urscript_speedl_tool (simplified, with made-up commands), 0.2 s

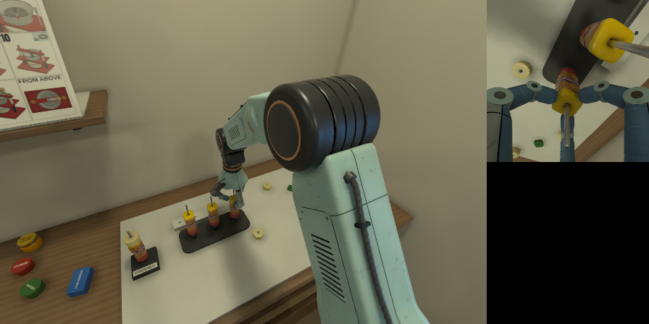R -34 555 496, -1 100 0, -43 -1 90, 30, tips 0 -22 132, 20 11 132, -21 11 132. Base. Camera 695, 0 61 79, 100 0 0

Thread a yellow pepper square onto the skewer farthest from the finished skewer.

speedl(in_tool([0.000, 0.000, 0.000, 0.00, 0.00, 0.00]), a=5)
rq_move(190)
set_thumb([0.000, -0.079, 0.056])
set_index([0.071, 0.037, 0.060])
set_middle([-0.076, 0.039, 0.063])
set_base([0.000, 0.000, 0.00])
